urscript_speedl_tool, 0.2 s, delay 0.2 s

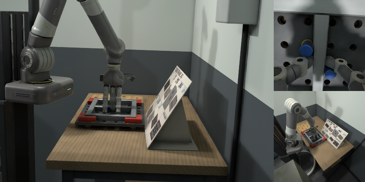R -99 438 1716, 0 100 -2, -1 -2 -100, 18, tips 0 -23 175, 30 103 174, 0 19 178, -30 95 176. Base. Camera 483, 1 21 98, 100 -4 0

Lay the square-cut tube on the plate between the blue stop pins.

speedl(in_tool([0.000, 0.001, -0.047, 0.00, 0.00, 0.00]), a=5)
rq_move(213)
set_thumb([0.000, -0.015, 0.001])
set_index([0.000, 0.000, 0.000])
set_middle([0.000, 0.016, 0.002])
set_ring([0.000, 0.000, 0.000])
set_base([0.000, 0.000, 0.00])
